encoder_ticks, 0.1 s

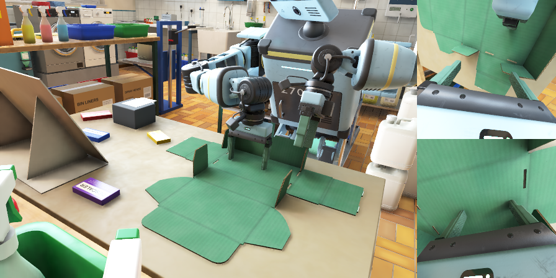R joints 114 15 -80 86 78 -96 69, 545 -31 15, 0 0 -100, 1 -100 0, 96. L joints 135 34 -91 110 78 -86 -13, 555 122 117, 36 0 -93, -93 0 -36, 109. Torso joints 260. Base. Camera 1285 276 415, -79 -47 -39, -53 85 5
3348,2213,1140,3022,2938,954,2830,96,3581,2433,1009,3294,2932,1071,1895,109,260,0,0,2048

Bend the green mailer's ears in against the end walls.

3336,2216,1134,3016,2932,969,2819,96,3562,2427,996,3273,2901,1092,1884,110,259,0,0,2048
